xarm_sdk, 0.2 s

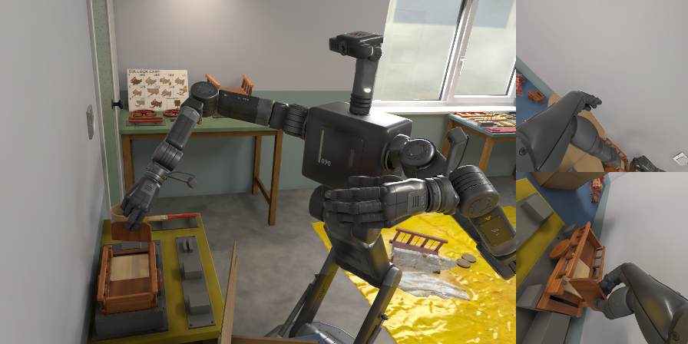R 618 -295 155, 41 -28 -87, 69 71 9, 2, tips 15 37 124, 23 54 125, 6 54 125, -10 43 56, -22 42 51. L 510 293 470, 24 -95 -19, -97 -23 -8, 96, tips 15 12 123, 21 -106 124, 4 -106 125, -13 -107 122, -28 -104 102. Base. Camera 1104 640 789, -66 -63 -41, -71 71 6
right.set_servo_cartesian([617.6, -294.5, 154.6, 173.8, 29.0, 132.8])
right.set_gripper_position(16)
right.move_thumb(15.3, 37.1, 123.9)
right.move_index(23.3, 54.0, 125.2)
right.move_middle(5.5, 53.7, 125.1)
right.move_ring(-10.1, 43.2, 55.5)
right.move_little(-22.0, 41.6, 50.7)
left.set_servo_cartesian([510.2, 293.4, 470.0, -157.9, -78.2, -98.2])
left.set_gripper_position(850)
left.move_thumb(15.0, 12.0, 123.1)
left.move_index(21.1, -105.6, 124.2)
left.move_middle(4.0, -106.2, 125.3)
left.move_ring(-12.6, -106.9, 121.5)
left.move_little(-28.1, -104.4, 102.2)
base.move(0.0, 0.0, 0.0)

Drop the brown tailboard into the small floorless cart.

right.set_servo_cartesian([628.9, -291.1, 152.4, 173.2, 29.4, 135.7])
right.set_gripper_position(0)
right.move_thumb(17.3, 55.0, 117.2)
right.move_index(21.3, 44.4, 121.5)
right.move_middle(5.9, 44.4, 120.2)
right.move_ring(-10.3, 43.5, 55.3)
right.move_little(-21.3, 40.8, 51.4)
left.set_servo_cartesian([510.4, 293.9, 469.7, -157.5, -78.2, -98.7])
